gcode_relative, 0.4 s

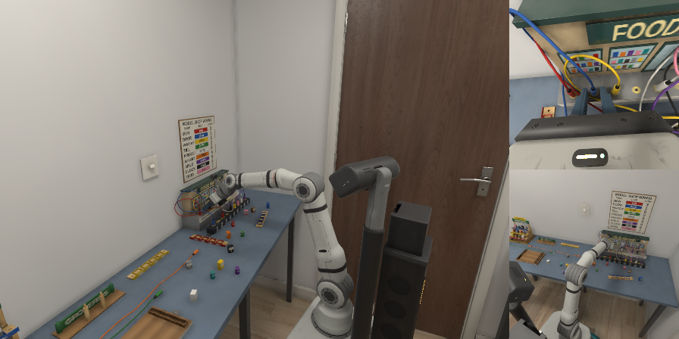R 713 49 95, 70 19 -69, 26 -97 -1, 22. Base. Camera -205 836 622, 59 -76 -27, -79 -61 -1

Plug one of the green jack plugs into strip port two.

G91 G1 X-26.2 Y-6.8 Z26.8 A-1.2 B0.4 C1.5 S22.4
